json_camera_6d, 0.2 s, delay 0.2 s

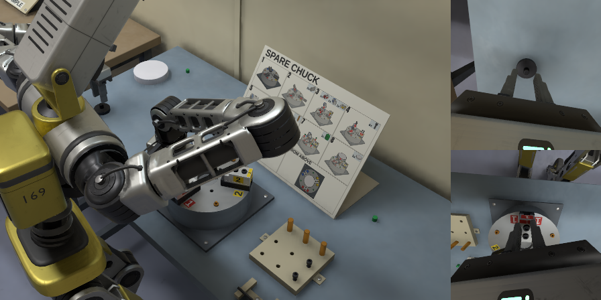R -118 76 1231, 1 73 68, -88 -32 35, 19. L -395 -171 1627, 0 73 68, 70 49 -53, 34. Base. Camera 1032, -1 -74 -68
{"right": {"position": [-0.118, 0.076, 1.231], "rotation": [-0.471, 0.602, -0.644, -0.882, -0.317, 0.349], "gripper": 0.019}, "left": {"position": [-0.395, -0.171, 1.627], "rotation": [0.718, -0.473, 0.510, 0.696, 0.487, -0.528], "gripper": 0.034}, "base": [0.000, 0.000, 0.000]}

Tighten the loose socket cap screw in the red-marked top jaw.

{"right": {"position": [-0.113, 0.077, 1.231], "rotation": [0.205, 0.664, -0.719, -0.979, 0.141, -0.149], "gripper": 0.000}, "left": {"position": [-0.395, -0.172, 1.627], "rotation": [0.718, -0.474, 0.510, 0.696, 0.486, -0.528], "gripper": 0.034}, "base": [0.000, 0.000, 0.000]}
